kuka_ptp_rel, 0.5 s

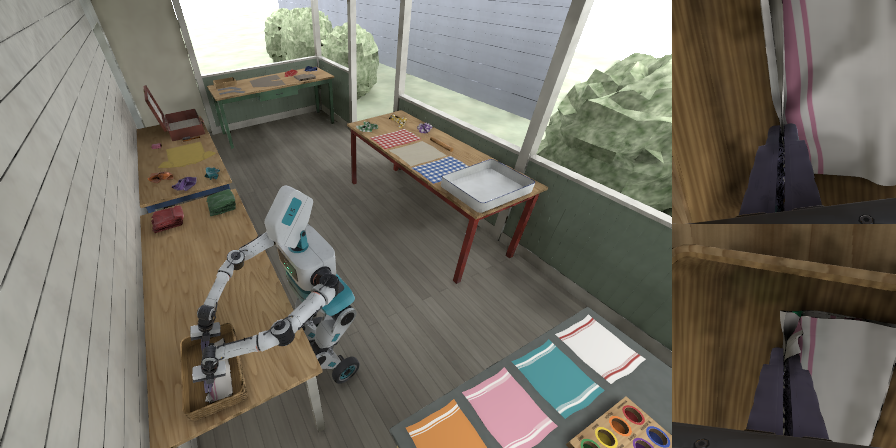R joints 95 -9 -110 38 -84 67 -30, 659 28 41, 32 2 -95, -93 20 -31, 3. L joints 94 23 -105 47 100 -65 -78, 700 215 41, 29 -10 -95, -93 20 -31, 3. Torso joints 285. Base. Camera 531 1113 1506, -41 -66 -64, -83 56 -5

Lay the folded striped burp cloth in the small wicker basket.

R: PTP_REL {A1 -1.61, A2 -1.57, A3 -0.74, A4 -3.96, A5 -1.11, A6 -1.80, A7 -1.76}
R: GRIP(17.9)
L: PTP_REL {A1 -1.83, A2 -2.14, A3 0.70, A4 -4.02, A5 -0.50, A6 2.17, A7 -1.73}
L: GRIP(17.9)
